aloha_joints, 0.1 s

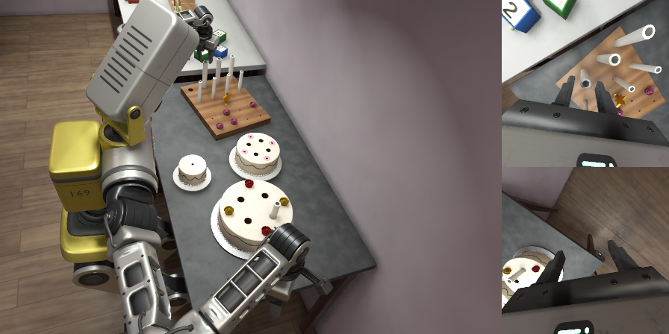R joints 145 83 -125 114 -83 102 -115, 360 -404 269, 12 -8 -99, -57 -82 0, 80. L joints 104 89 -100 69 -98 85 -145, 362 671 178, 12 17 -98, 82 -58 0, 39. Torso joints 344. Base. Camera 105 -681 1062, 26 62 -74, 96 -23 14
[1.822, 1.555, -1.742, 1.211, -1.715, 1.477, -2.528, 0.35, 2.530, 1.447, -2.180, 1.997, -1.457, 1.778, -2.011, 0.73, 0.344, 0.000, 0.000, 0.000]

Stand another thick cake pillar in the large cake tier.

[1.808, 1.553, -1.751, 1.209, -1.707, 1.456, -2.524, 0.35, 2.530, 1.446, -2.180, 1.997, -1.457, 1.778, -2.011, 0.73, 0.344, 0.000, 0.000, 0.000]
